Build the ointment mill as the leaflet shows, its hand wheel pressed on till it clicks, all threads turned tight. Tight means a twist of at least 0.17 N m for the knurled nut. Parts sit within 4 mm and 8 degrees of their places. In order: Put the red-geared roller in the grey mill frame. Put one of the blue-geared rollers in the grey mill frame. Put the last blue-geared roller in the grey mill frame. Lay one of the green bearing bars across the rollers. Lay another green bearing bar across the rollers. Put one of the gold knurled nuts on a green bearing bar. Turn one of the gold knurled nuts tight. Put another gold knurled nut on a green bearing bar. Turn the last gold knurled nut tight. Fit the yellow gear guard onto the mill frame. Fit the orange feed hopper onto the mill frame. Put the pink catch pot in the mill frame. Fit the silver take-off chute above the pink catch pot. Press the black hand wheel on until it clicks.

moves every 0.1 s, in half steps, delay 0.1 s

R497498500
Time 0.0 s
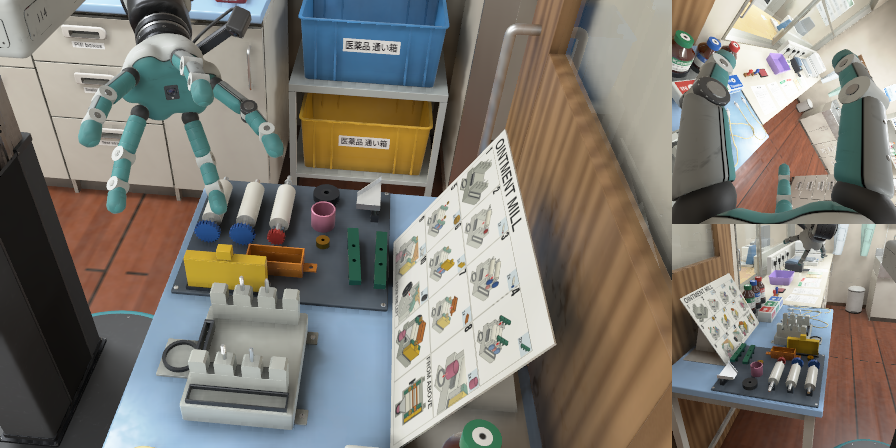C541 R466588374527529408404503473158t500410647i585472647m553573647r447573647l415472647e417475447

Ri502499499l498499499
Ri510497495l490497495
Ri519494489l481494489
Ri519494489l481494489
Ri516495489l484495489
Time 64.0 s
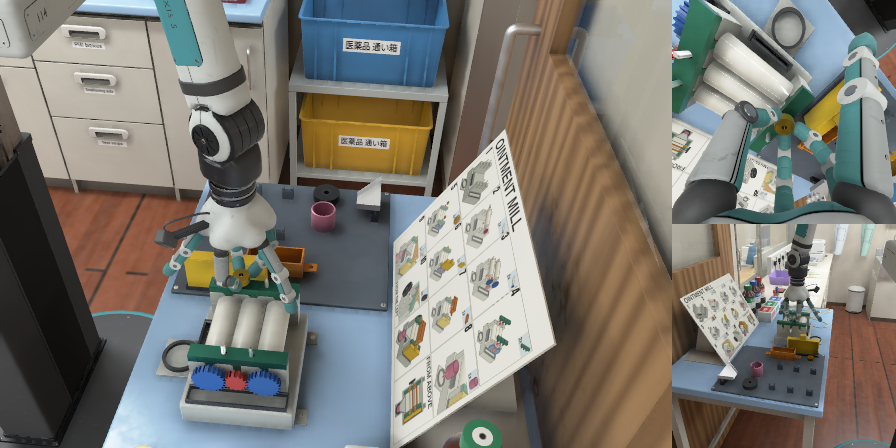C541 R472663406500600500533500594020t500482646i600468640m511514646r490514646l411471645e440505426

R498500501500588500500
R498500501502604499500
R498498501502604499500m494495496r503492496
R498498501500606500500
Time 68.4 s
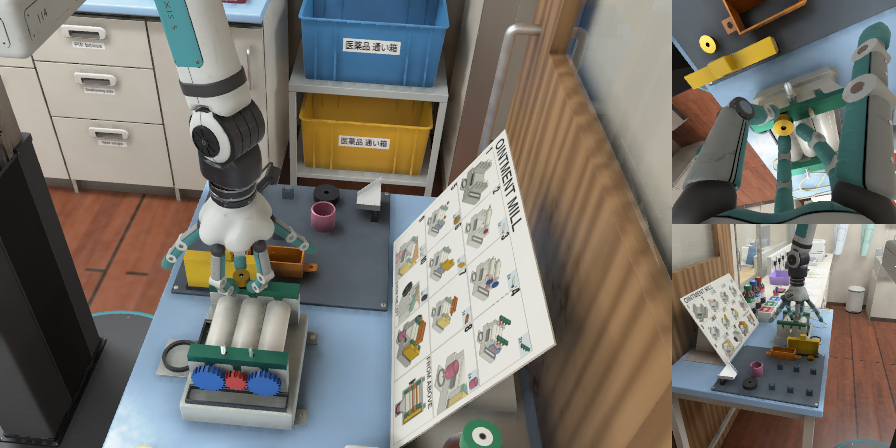C541 R471663406500600500538500407031t500477646i608465634m514519646r487519646l393465634e441505426

R498498501500394500500i504499496l495498496
R497498500500394500500i503499498l498499498
R497498500500394500500
R500498500500394500500t500499501i504498497l496499496
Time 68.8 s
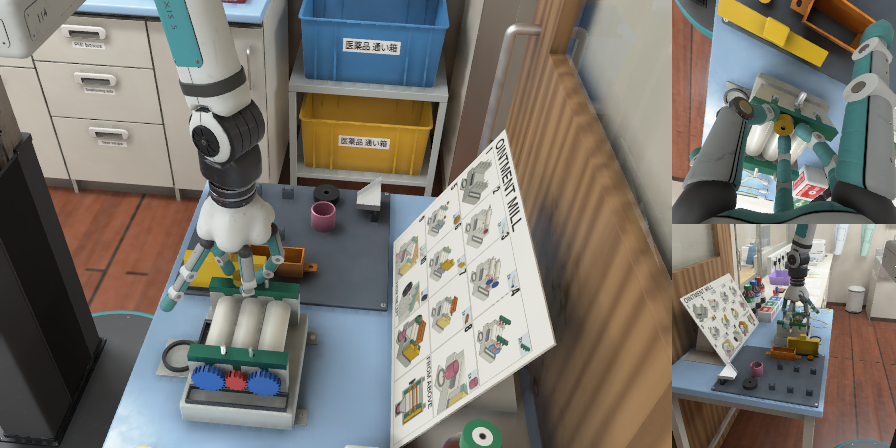C541 R471663406500600500592500461030t500477646i609465633m514519646r487519646l390464632e440505426

R500498500500394500500i504498496
R498498501500394500500
R497498502500394500500l497499497
R498498501500394500500i502500498l498499498
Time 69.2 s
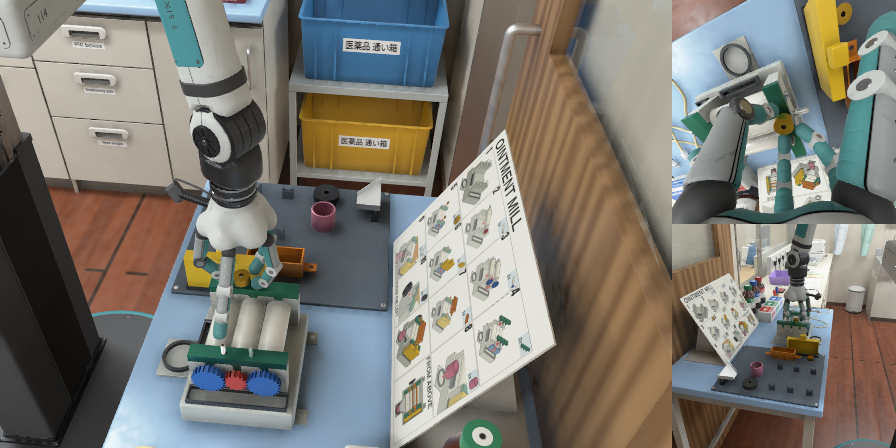C541 R472663406500600500592500538031t500476647i611464631m514519646r487519646l390464632e440505426

R497500500500394500500
R497500500500394500500l497499497
R498498501500396500500i503499497
R498498501500396500500
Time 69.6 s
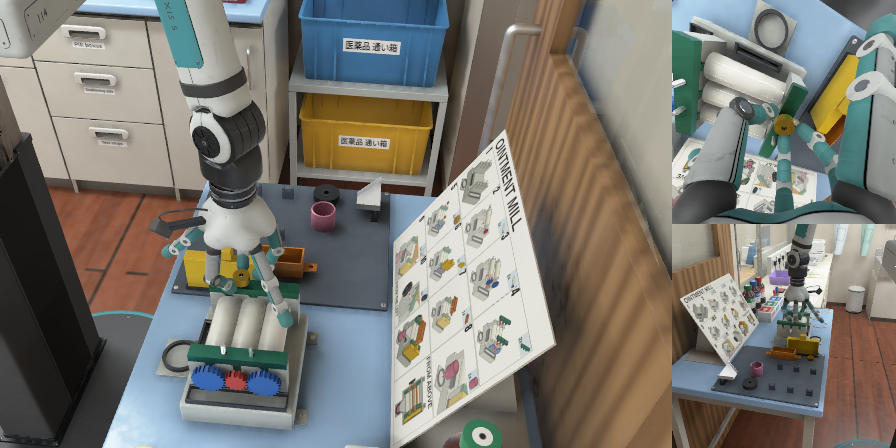C541 R472663406500600500539500592031t500476647i610464632m514519646r487519646l389464631e441505426

R498498501500394500500
R497498500502394499500
R497498500500394497500
R497498500499394498500
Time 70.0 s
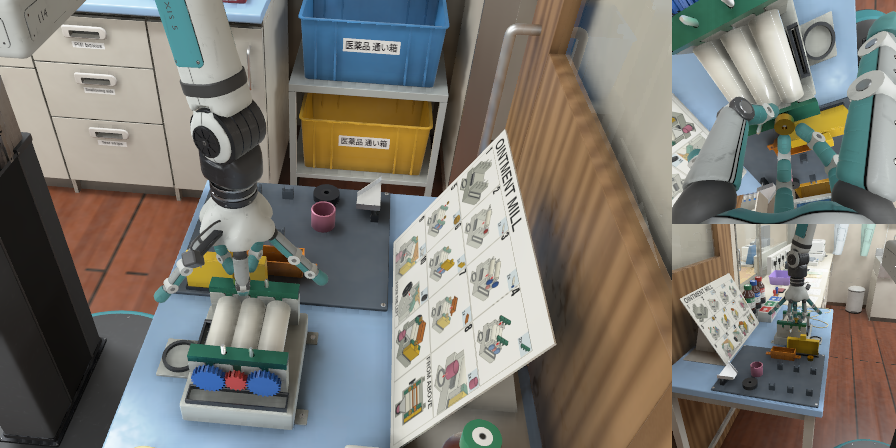C541 R471663406500600501462500593031t500476647i611464631m514519646r487519646l389464631e440505426

R498498501500420500500
R500498500500464500500
R498500501500492500500
hold
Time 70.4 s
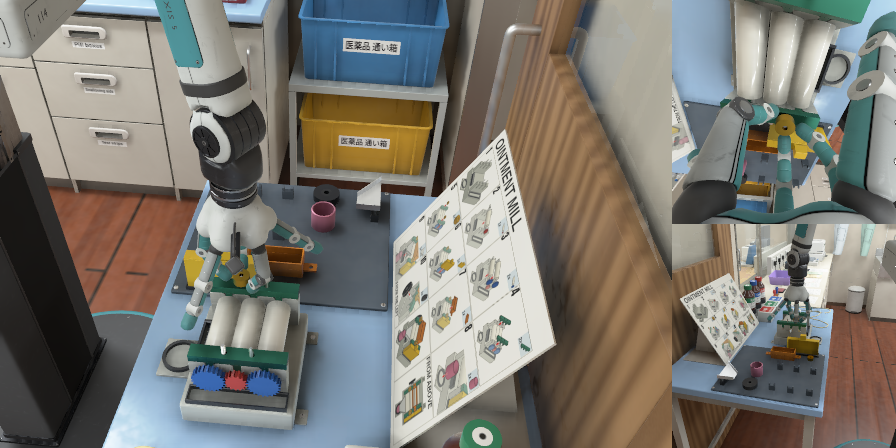C541 R472663406500600500432500573031t500476647i611464631m514519646r487519646l389464631e441505426

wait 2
R497498500500502500500t500503500i502499498m499499501r500499501l498500498
R497498500500504500500t500506500m497497501r502497501
R498498501500506500500m497496500r502496500
R498498501500512500500t500506500i501500499m496495500r503495500l498499498
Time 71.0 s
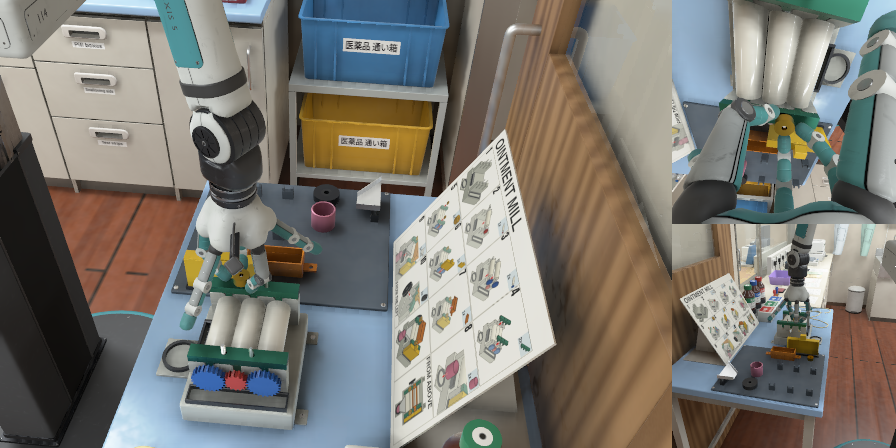C541 R471663406500600500433500575026t500480647i612463630m513517647r487518647l389465631e441505426

R498498501500546500500m496495499r504495499
R497498500500584500500t500501499m499499499
R497498500500602500500t500505497m497496497r502497498
R498498501500604500500t500510495i499500501m495494495r504495496l501500501
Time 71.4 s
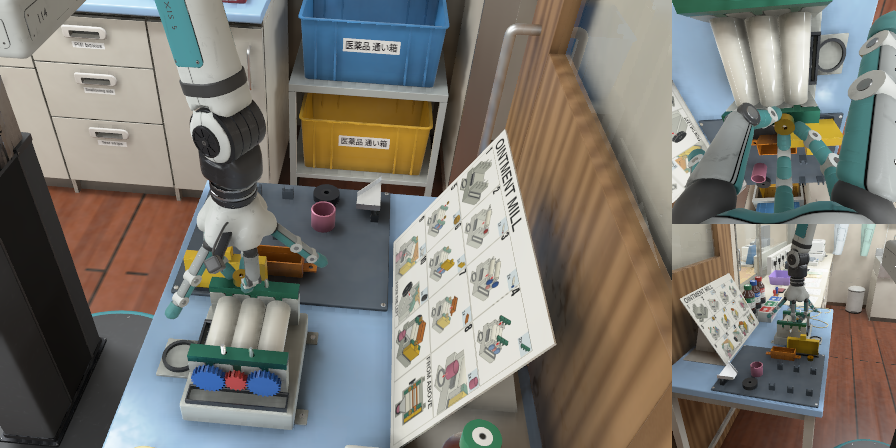C541 R471663406500600501470499596022t500481648i611464631m512515648r489515648l389464631e440505426

R498498501500606500500t500514493i495501504m492491494r506492494l505501504
R498498501500606500500i493502506r505492495l507502506
R498498501500606500500i493502506l507502506
R498498501500606500500t500512494i494502505l506502505
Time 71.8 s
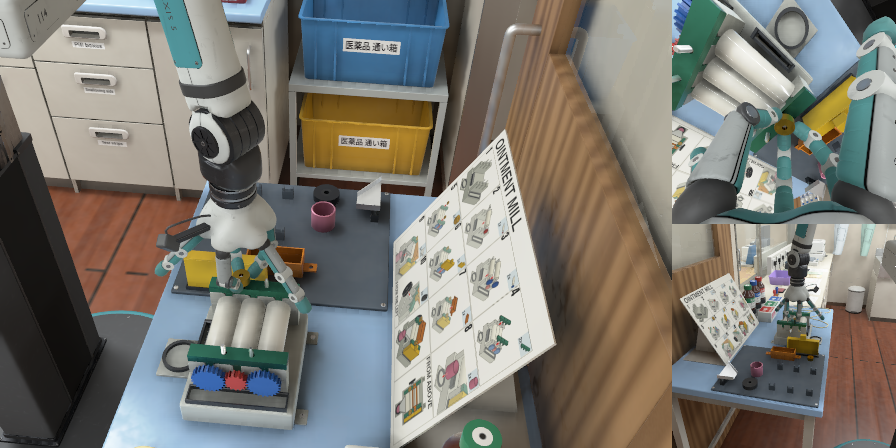C541 R472663406500600500546499589020t500483647i606465635m511515647r490514646l393465635e440505426

R498498501500606500500i495502504l505502504
R498498501500606500500
R498498501500606500500
R498496501500606500500
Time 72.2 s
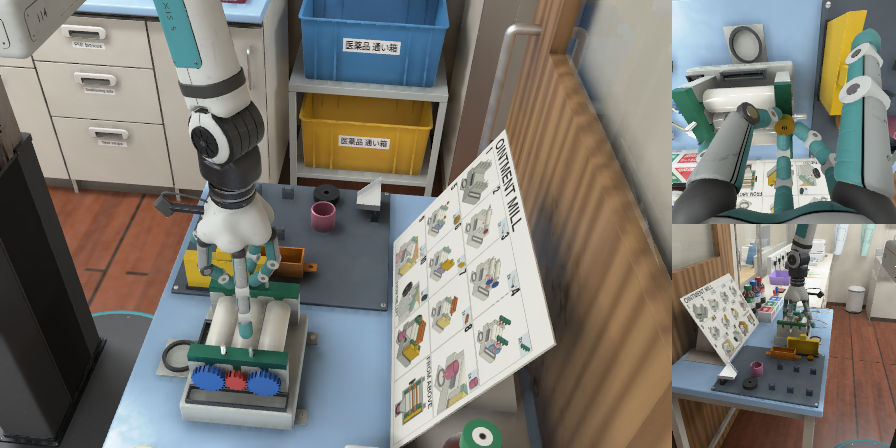C541 R471663406500600500592500539020t500483647i601467639m511515647r489514646l398467639e440505426

R500496503500606500500i499500501r506493495l501500501
R501498502500606500500
R500498500500606500500
R500496500500606500500
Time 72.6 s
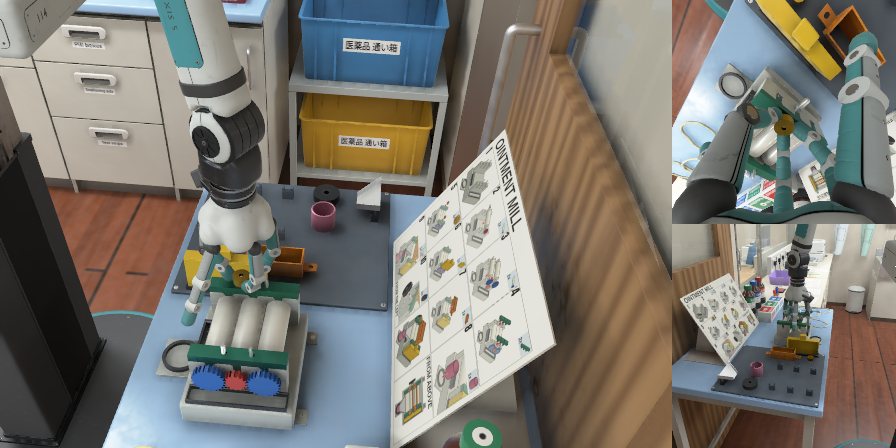C541 R471663406500600500589500454020t500482647i600468640m510515647r489514646l400467640e441505426

R500496500500606500500
R500498500500606500500
R500498500499606498500
R500496500499606498500
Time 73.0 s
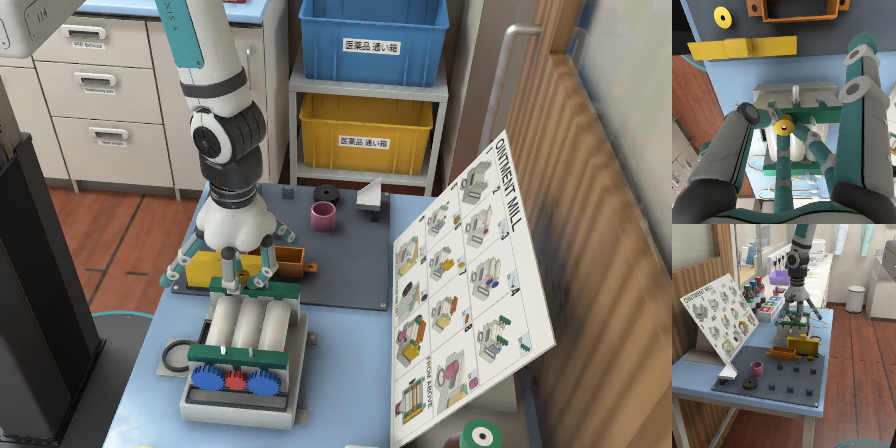C541 R471663406499600500530501405020t500483647i600467640m510515647r489514646l400467640e441505426

R500496500500604500500
R500496500500606500500
R500496500499606498500
R500496500499606498500m495491495r507493495l501500500
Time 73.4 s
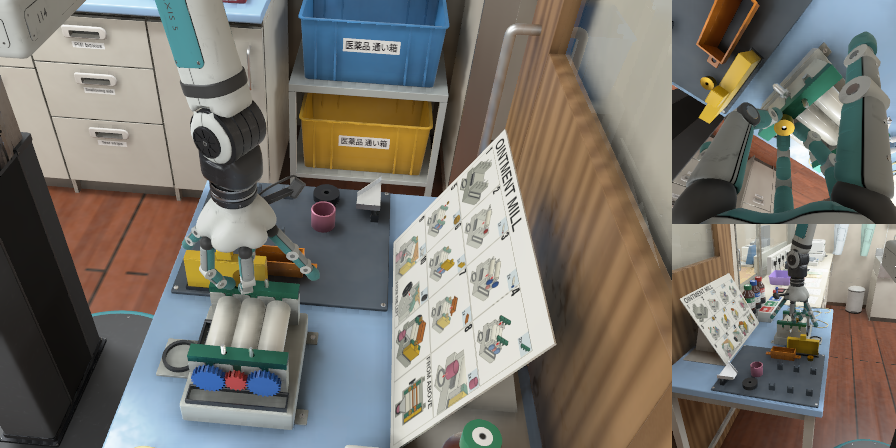C541 R471663406499600500463500407020t500483647i600467640m510515647r489514646l400467640e441505426

R500496500500606500500
R499496498500606500500l501501501
R499496498500606500500m494491495l504502502
R499496498500606500500
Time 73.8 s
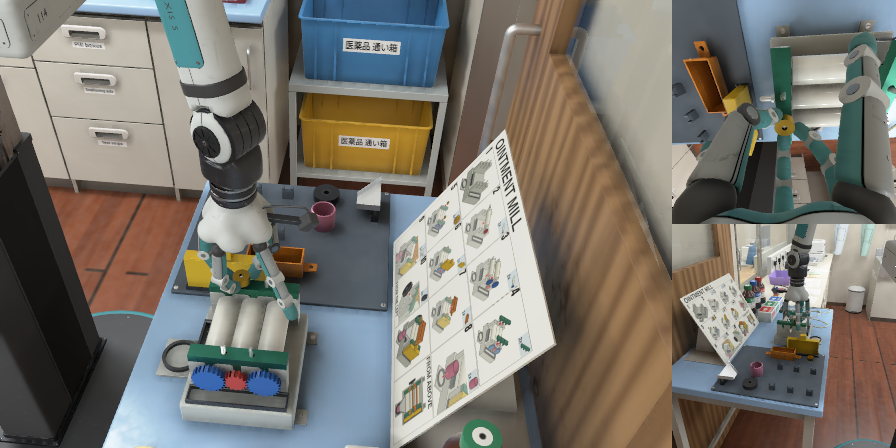C541 R471663406500600500405500469020t500483647i600467640m511515647r489515646l401468640e441505426

R499498498500604500500l502501501
R497496500500578500500r507492495l503501502
R497496500500536500500l504501502
Rm493491494l503501502
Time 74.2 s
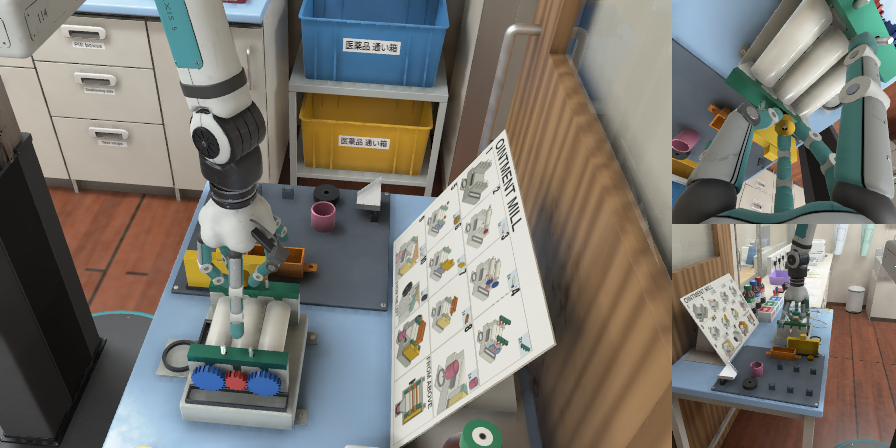C541 R472663406500600501404500529020t500483647i600467640m511515647r489515646l404469642e441505426

hold
Rt500511494m493491495l501500500
Rt500505498m497496498r503496498l501500500
R497498500499498498500t500499500m501500500r500501500
R497498500499470498500l499500500
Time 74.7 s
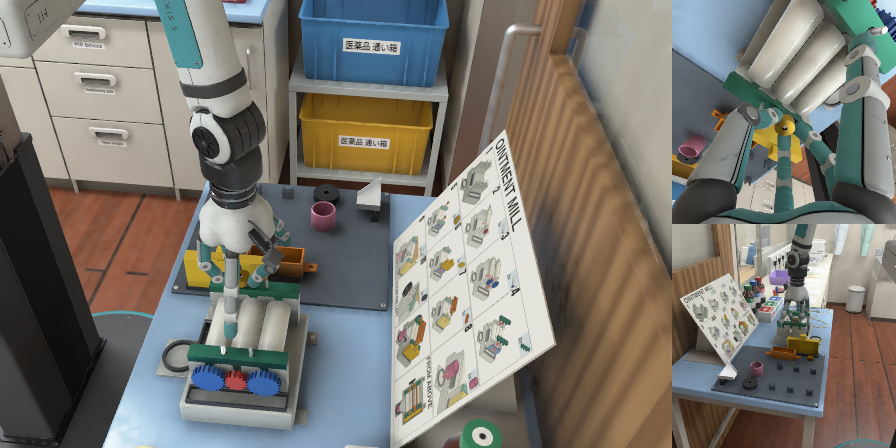C541 R472663406500600500405500532021t500482647i600467640m511516647r489516647l409470644e440505426

R497498500500428500500m501501500r500501500
R497498500500402500500t500500499r500501500
R498500501500396500500t500499500m501502500r499501500
R497500502500394500500t500495499i502500499m503504499r497504499l498499498
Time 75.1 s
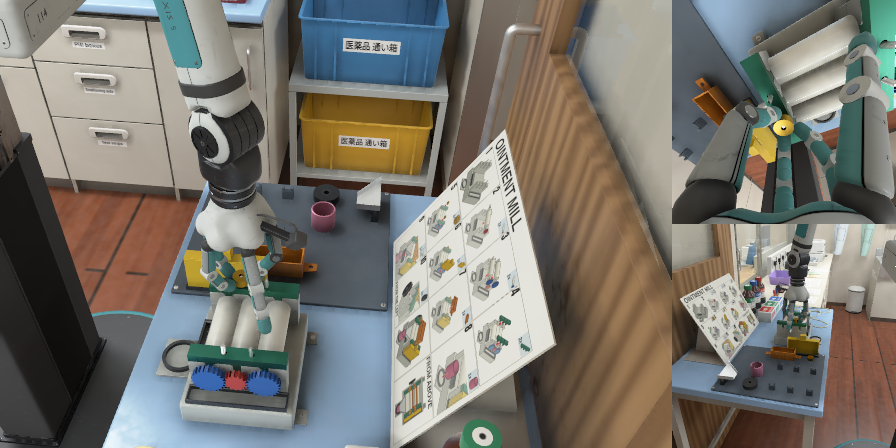C541 R471663406500600500405500470024t500481647i600467640m512517647r488517647l407470644e440505426

R498498501500394500500t500494499i507498494m502503499l490497494
R498498501500394500500t500496500i506498495r498502500l489496493
R498498501499394498500t500499500l488496491
R497498500500394500500i511496491
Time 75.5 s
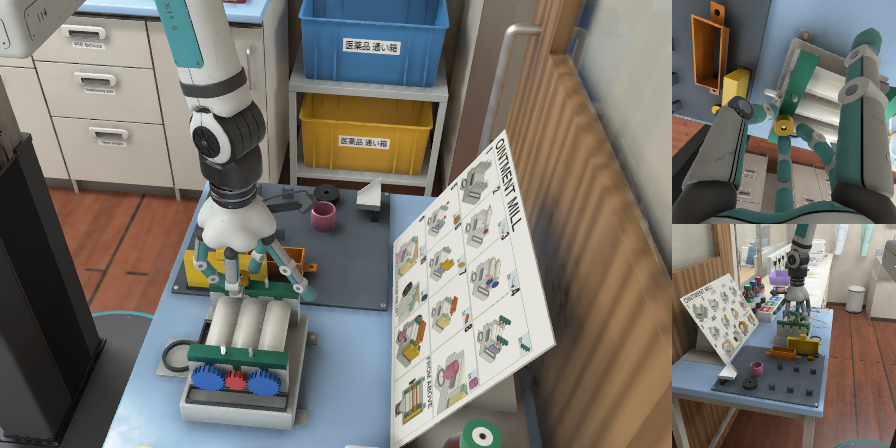C541 R471663406500600500454500411032t500476647i602467638m514519646r486520647l397467638e441505426

R497498500500394500500l494498495
R498498501500394500500
R498498501500394500500
R500498500500394500500
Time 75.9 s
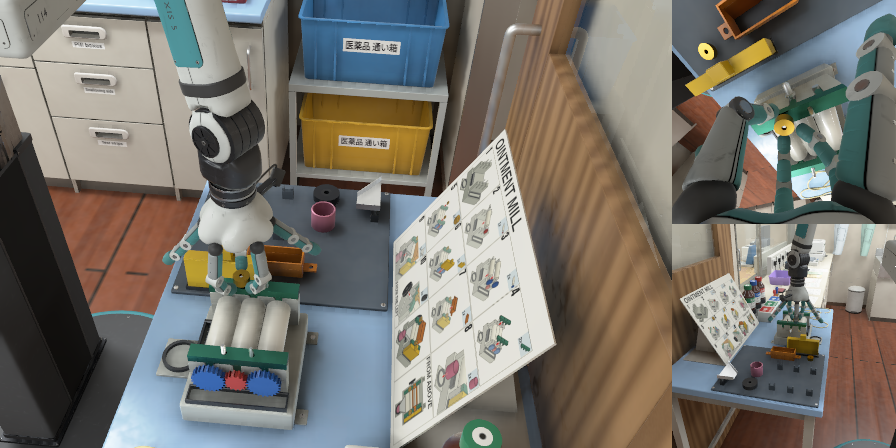C541 R471663406500600500530500405032t500476647i611464631m514519646r486520647l394466635e441505426

R497500500500394500500l496499497
R497500500500394500500
R498498501500394500500l496499497
R498498501500394500500m502500501l496498496
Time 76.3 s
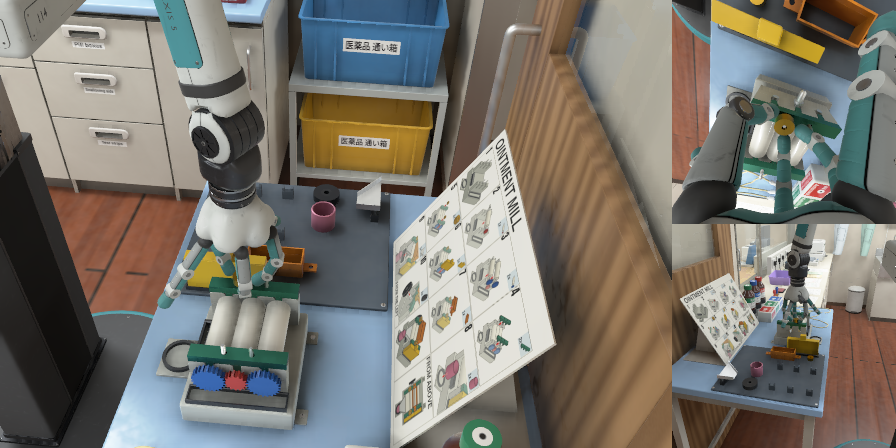C541 R471663406500600500584500446031t500476647i611464631m513519646r486520647l391465633e441505426

R498498501500394500500
R498498501500394500500l497499497
R498498501500394500500
R497498500500394500500
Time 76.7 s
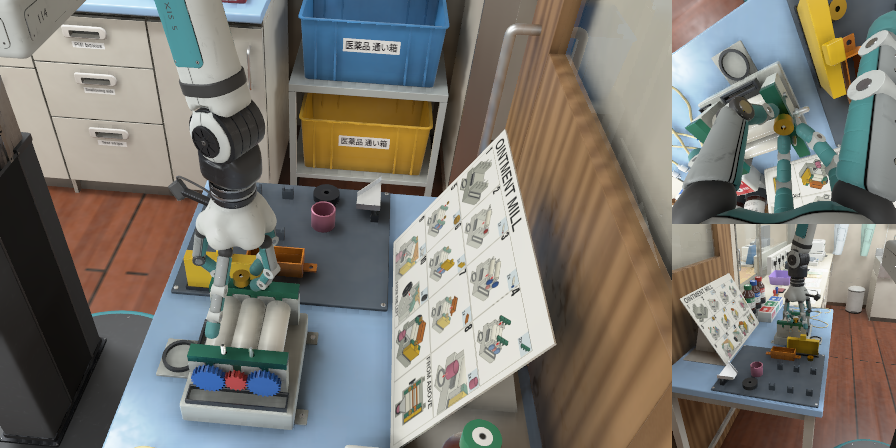C541 R471663406500600500595500531032t500476647i611464631m514519647r486520647l389464631e441505426

R497498500500394500500
R498500501500394500500r501501500
R498500501500394500500
R498498501500396500500
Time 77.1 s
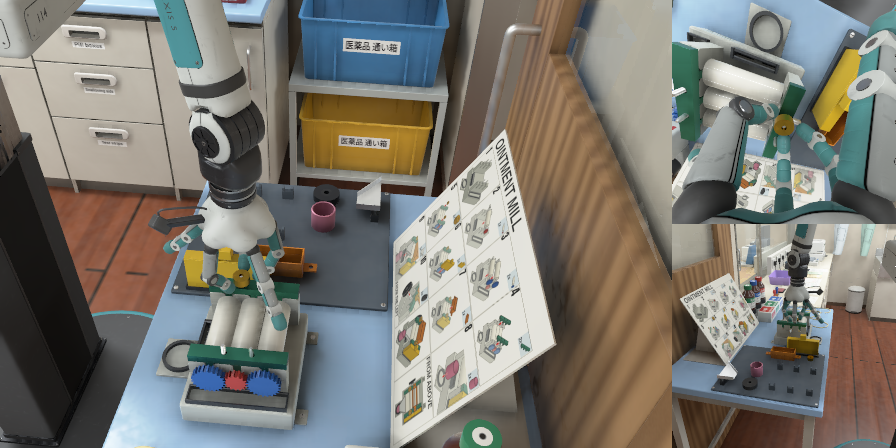C541 R471663406500600500545500589031t500476647i611464631m514519647r486519647l389464631e441505426

R498498501500396500500
R498498501499394498500
R497498500499394498500
R497498500500394500500
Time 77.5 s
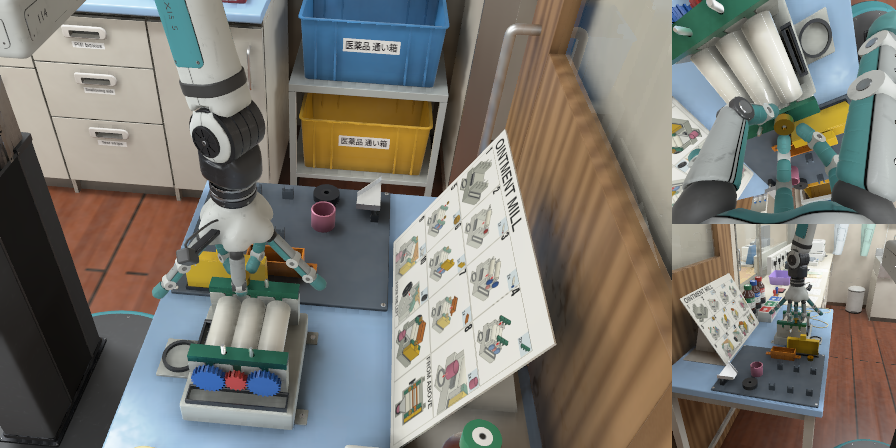C541 R471663406500600500470500595031t500476647i611464631m514519647r486519646l389464631e441505426

R500498500500406500500
R500498500500446500500
hold
hold
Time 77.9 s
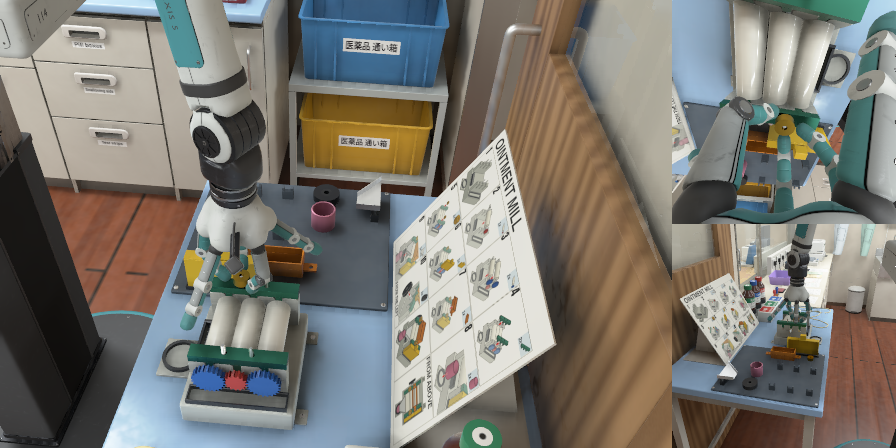C541 R472663406500600500432500573031t500476647i611464631m514519647r486519646l389464631e441505426

Rt500501500m499499500l498499498
R497498500500504500500t500504500m497497500r502497500
R498498501500506500500t500505500m497496500r503496500
R498498501500512500500t500505500m497496500
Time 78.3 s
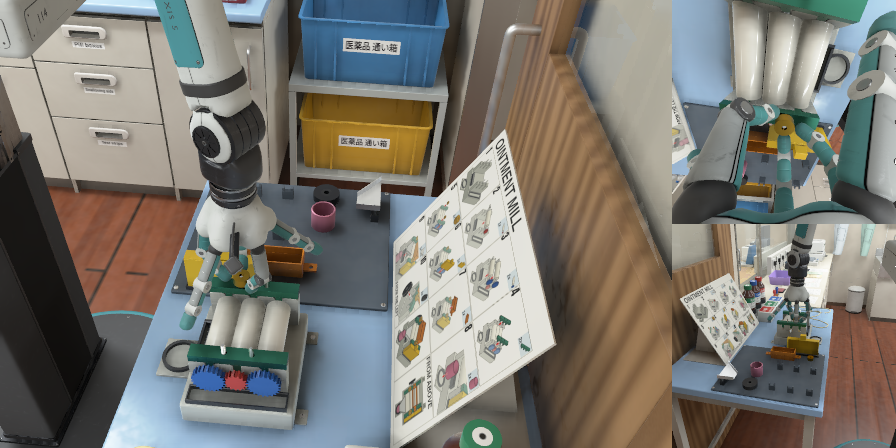C541 R471663406500600500434500575026t500479647i611464631m512517647r487517647l388464630e441505426

R498498501500546500500t500505500m497495500r503496500
R497500500500584500500t500503500m499499500r503496500
R497500500500602500500t500501499m498499499r501499499
R498498501500606500500t500505497i501500499m495496497r502496497l501500500
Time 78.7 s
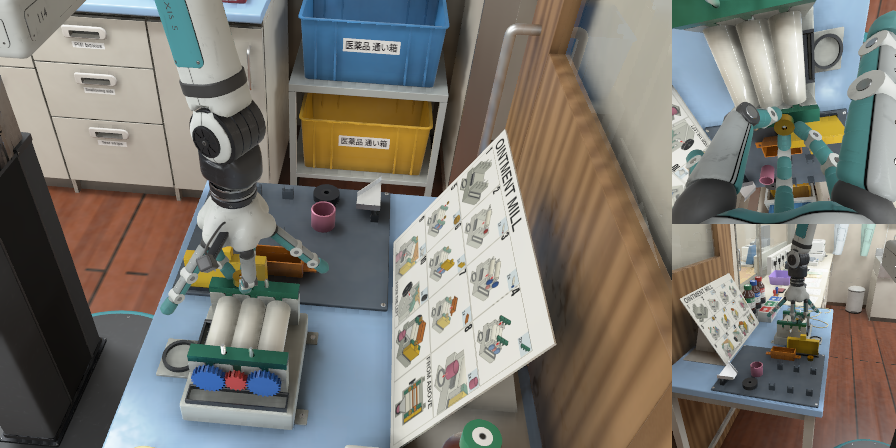C541 R471663406500600500480500598022t500482647i611464631m512515648r490516648l388463630e441505426

R498498501500606500500t500509495i498501502m494493495r504493495l503501503
R498498501500606500500t500512494i494502505m493491495r504491495l506502505
R497498500500606500500i493503506m494492495l507502505
R498498501500606500500i493502506l507502505
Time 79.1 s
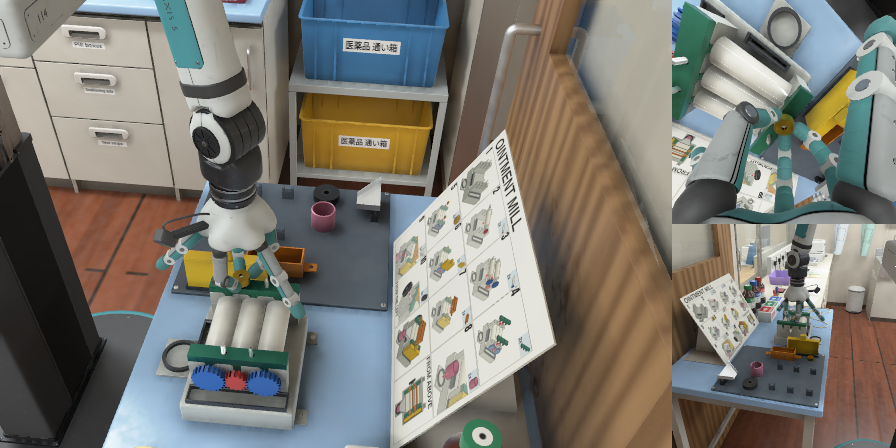C541 R471663406500600500555500584020t500483647i606465635m511514647r490515646l394465635e441505426

R498498501500606500500i494502505l506502505
R498498501500604500500i495502504l506502504
R498498501500604500500i497501502l506502504
R498496501500606500500
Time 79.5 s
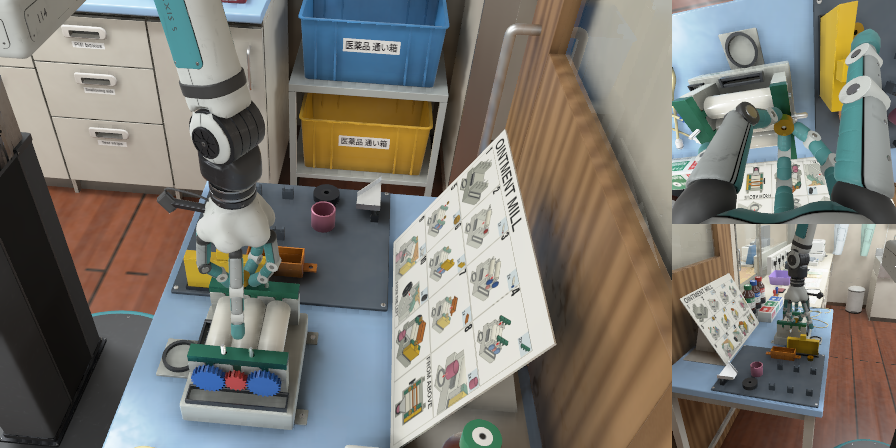C541 R471663406500600500598500521019t500482647i601468640m510514647r490515646l402468641e441505426

R498496501500606500500i499500500r504491496l504502502
R498498501500606500500m495492495l504502502
R498498501500606500500
R498496501500606500500l505501502
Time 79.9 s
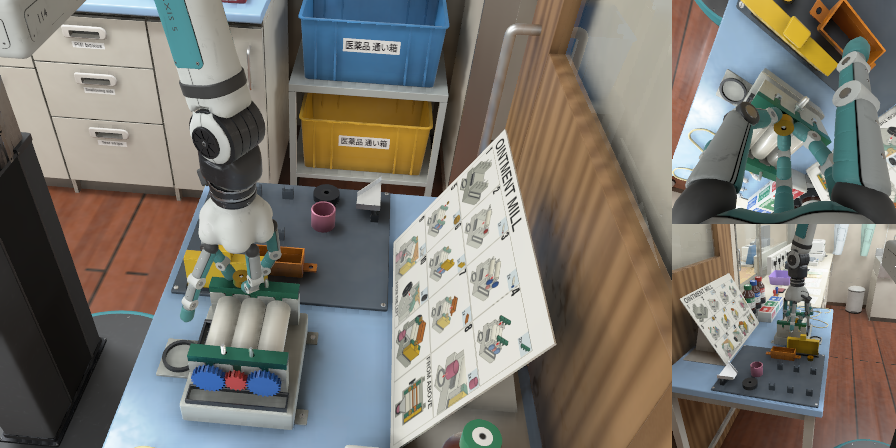C541 R471663406500600500584500446019t500482647i595469643m510514646r489515647l406470643e441505426

R498496501500606500500
R498498501500606500500
R498498501500606500500
R497496500500606500500
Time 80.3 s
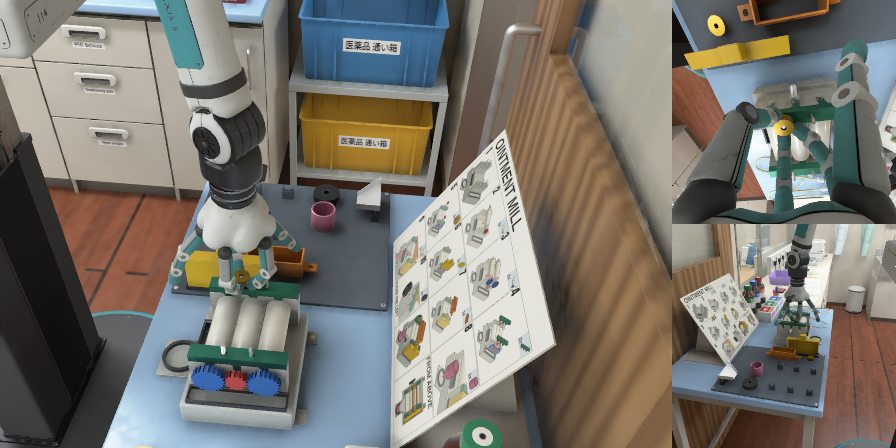C541 R471663406500600500530500405020t500483647i595469643m510514646r489515647l410470644e441505426

R498496501500606500500
R498498501499606498500
R498498501499606498500
R498496501500606500500m496492496r504491495l501501501
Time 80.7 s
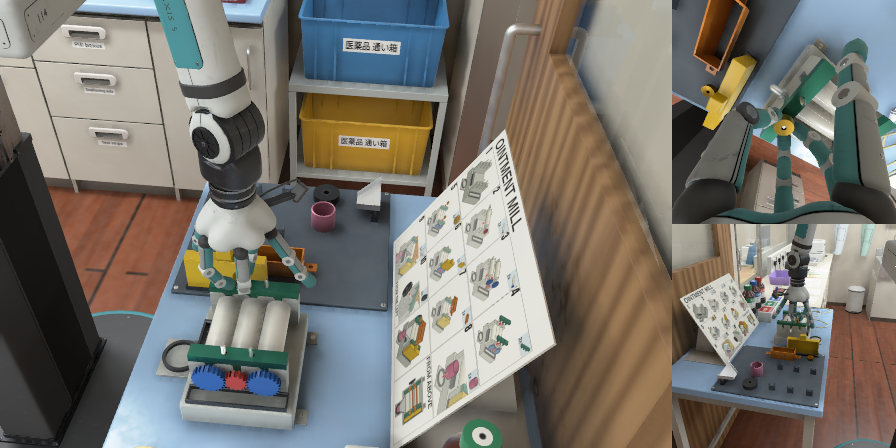C541 R471663406500600500446500416020t500483647i595469643m510515646r490515647l410470644e441505426

R498496501500606500500
R498498501500604500500
R498496501500604500500
R500496500500606500500
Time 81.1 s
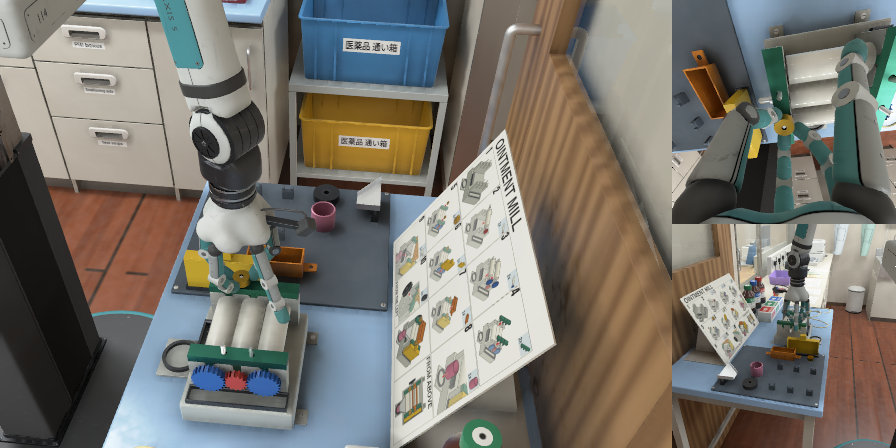C541 R471663406500600500405500469020t500483647i595469643m511514647r490515646l411471645e441505426

R500498500500606500500
R498496501500580500500
R498496501499536498500
R498498501499508498500
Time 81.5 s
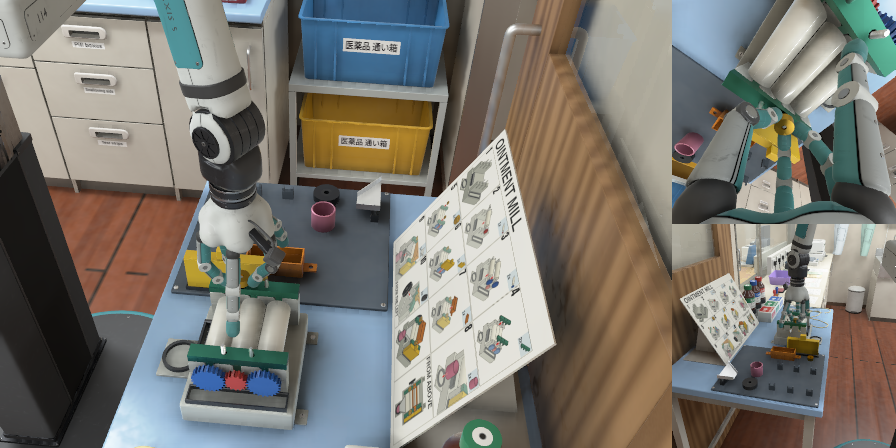C541 R471663406500600500406500533020t500483647i595469643m511514647r490515647l411471645e441505426

Rt500508496m497494497r501493497
Rt500507496i504499497
R497496500500498500500t500504498i502499499m499497498r501497498
R497498500500496500500t500501500i501500500m499500500r501500500
R498498501500470500500t500500499m500501500r500501500
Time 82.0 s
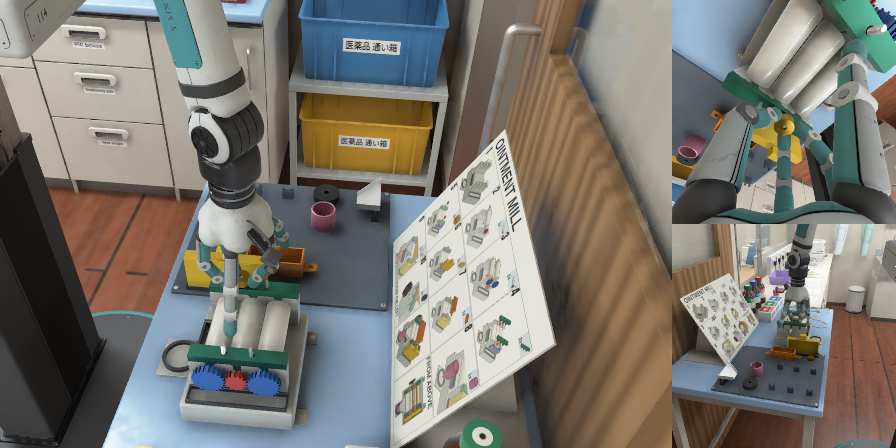C541 R471663406500600500405500532021t500482647i595469644m511515647r489515647l411471645e441505426

R498498501500430500500t500499500m501501500
R498500501500402500500r499501500
R497500500500394500500t500499500i502499499m502501500r499501500l497499499
R497498500500394500500t500496500i503499498m503503500r497504500l496499498
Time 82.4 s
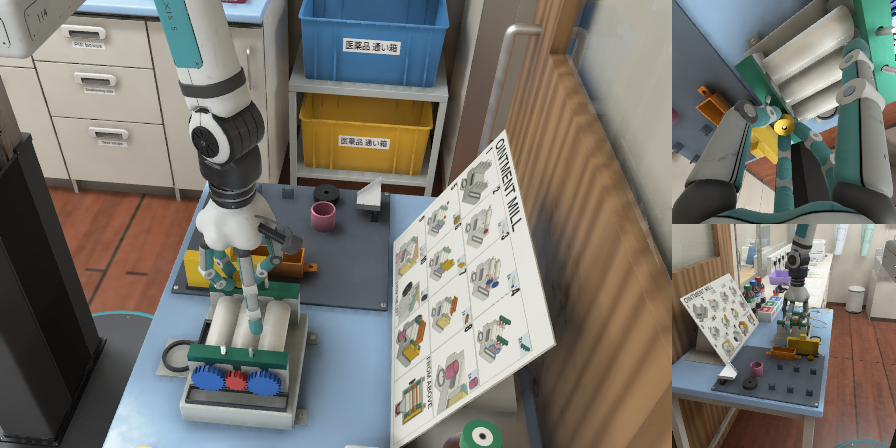C541 R471663406500600500402500479024t500480647i595469643m512516647r489516647l411471645e441505426

R498498501500394500500m502503500r498503500l496499498
R498498501500394500500i503499498l495498497
R498498501500394500500i506498496l488496493
R497498500500394500500i511496491l487496492
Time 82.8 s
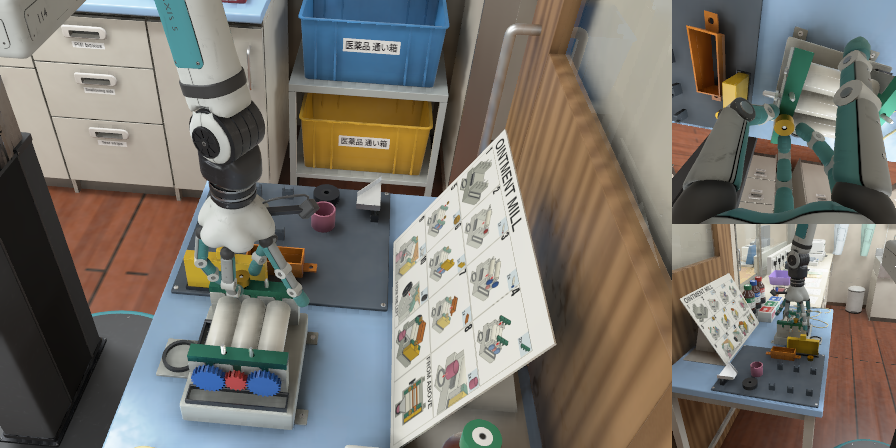C541 R471663406500600500446500416031t500477647i597468642m514519647r487519647l406469643e441505426

R497498500502394499500i508497494l488496491
R497498500502394499500
R498498501500394500500i510497491l496499497
R498500501499394498500i507498493
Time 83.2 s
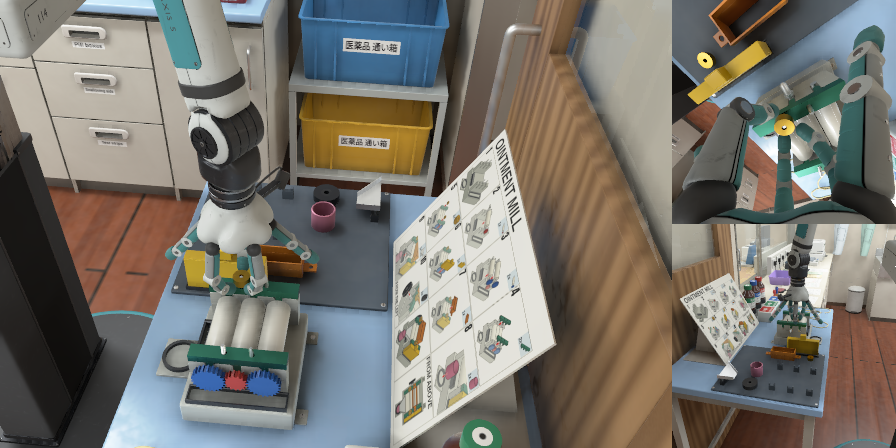C541 R471663406500600501521501402031t500476647i605466636m514519647r486519647l395466636e441505426

R498500501499394498500i507498494l495498496
R497498500500394500500
R500498500500394500500i503499498l496499497
R500498500500394500500i503499497l496499496
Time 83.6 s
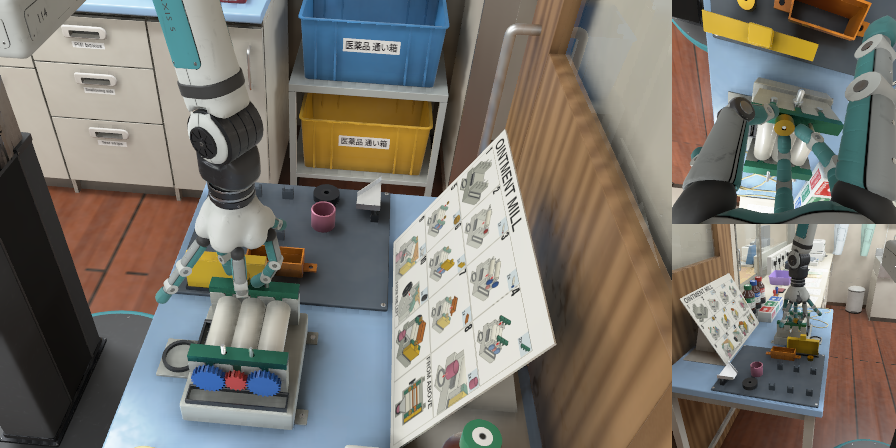C541 R471663406500600500584500446030t500476647i611464631m513519647r486519647l391464633e441505426

R498498501500394500500
R498498501500394500500l497499497
R498498501499394498500l498499497
R497498500499394498500
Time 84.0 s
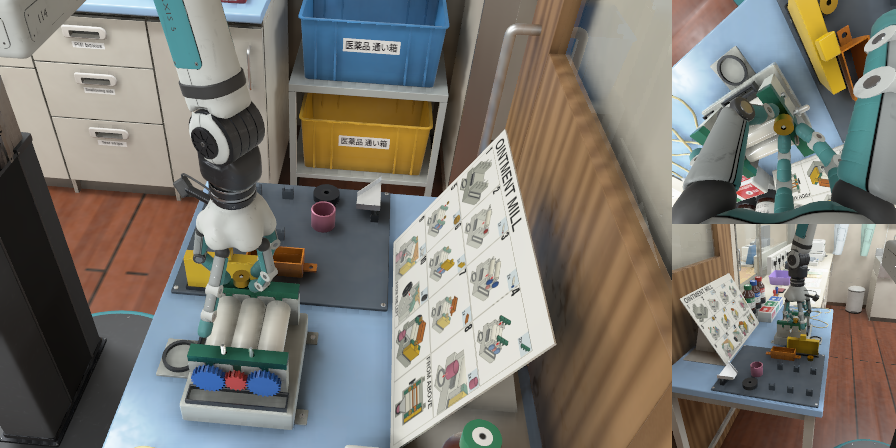C541 R471663406500600501598500521031t500476647i613463629m514519647r486519647l390465632e441505426

R497498500500394500500l496499496
R498500501500394500500l496499496
R498500501500394500500l496499496
R498498501499394498500
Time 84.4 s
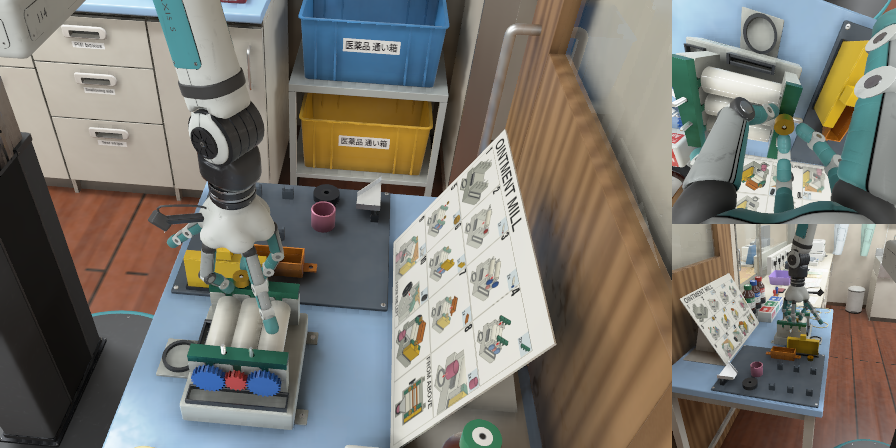C541 R471663406500600501554499584031t500476647i613463629m514519647r487519647l390465632e441505426

R498498501499394498500
R498498501500396500500
R497498500500396500500
R497498500499394498500
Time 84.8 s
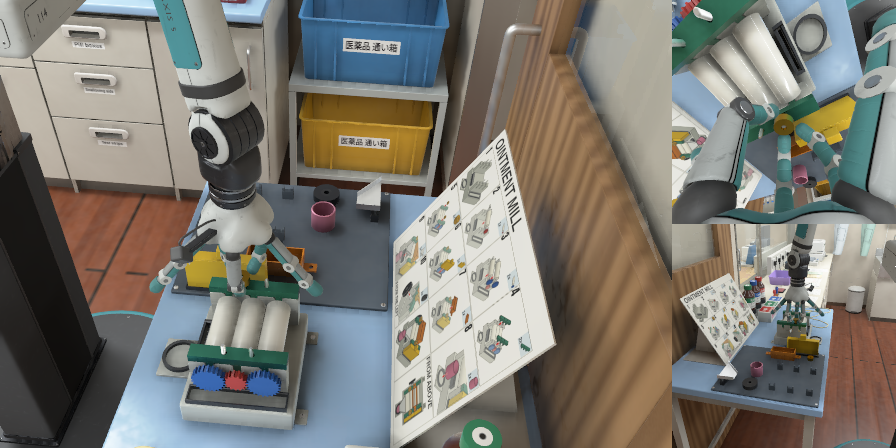C541 R471663406500600501489499599031t500476647i613463629m514519647r487519647l391465633e441505426

R497498500499406498500
R498498501500446500500
hold
R498500501500498500500
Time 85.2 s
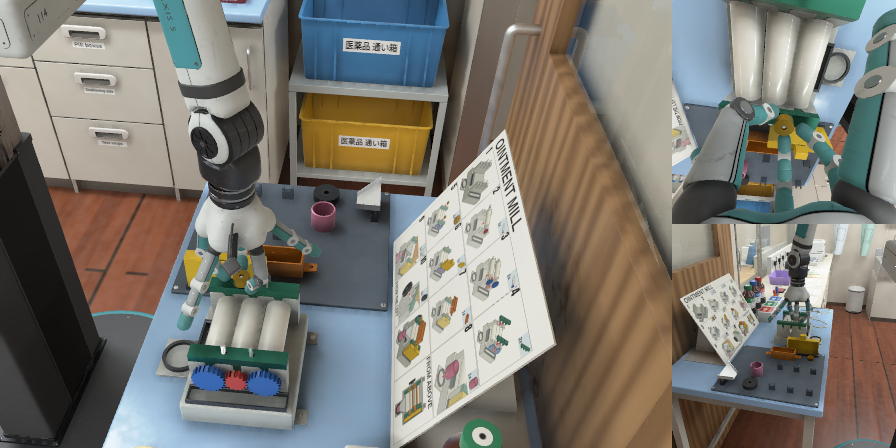C541 R471663406500600500432500574031t500476647i613463629m514519647r487519647l391465633e441505426

hold
Rt500503500m498498500r501498500
R497498500500504500500t500506500m497495500r503495500
hold
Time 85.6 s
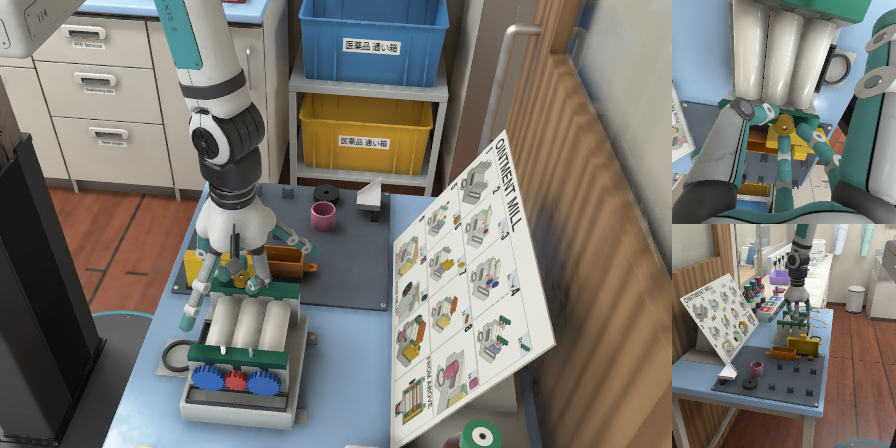C541 R471663406500600500432500573031t500477647i613463629m514519647r487519647l391465633e441505426

R498498501500504500500t500506500m496495500r503495500
R498498501500518500500t500501499m496495499
R498498501500556500500t500504498m498497498r502497498
R498498501500588500500t500508495i496501503m496495496r504494496l498499498
